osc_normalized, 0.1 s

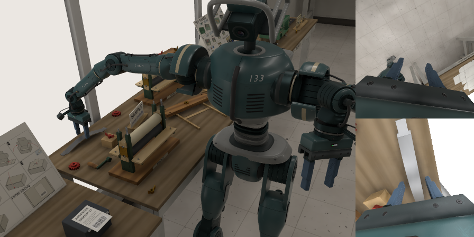R 108 -781 44, 0 0 -100, -10 -100 0, 54. L 395 318 393, 24 0 -97, 75 -64 19, 58. Base. Camera 1122 405 986, -72 -46 -51, -51 86 -5

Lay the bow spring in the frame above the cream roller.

[0.000, 0.000, -0.017, 0.000, 0.000, 0.000, 0.03, 0.000, 0.000, 0.000, 0.000, 0.000, 0.000, -0.05, 0.000, 0.000, 0.000]
